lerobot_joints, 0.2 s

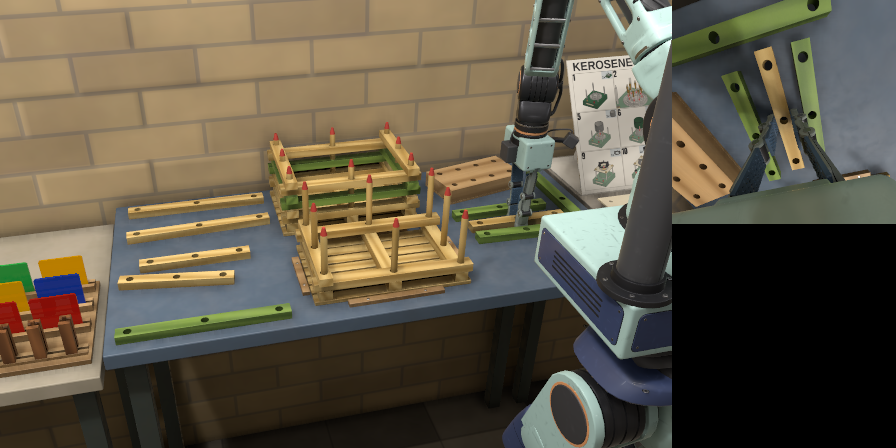R joints -10 46 -13 115 27 22 66, 461 -7 25, 0 0 -100, -100 0 0, 23. Torso joints 399. Base. Camera -641 627 726, 84 -19 -51, -22 -97 -1
{"j1.pos": -10.1, "j2.pos": 46.2, "j3.pos": -13.1, "j4.pos": 115.0, "j5.pos": 26.7, "j6.pos": 21.6, "j7.pos": 65.9, "grip.pos": 17, "t1.pos": 399.0, "forward.pos": 0.0, "left.pos": 0.0, "turn_left.pos": 0.0}

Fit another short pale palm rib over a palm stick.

{"j1.pos": -11.1, "j2.pos": 44.4, "j3.pos": -14.1, "j4.pos": 115.6, "j5.pos": 26.3, "j6.pos": 22.8, "j7.pos": 66.4, "grip.pos": 0, "t1.pos": 399.1, "forward.pos": 0.0, "left.pos": 0.0, "turn_left.pos": 0.0}
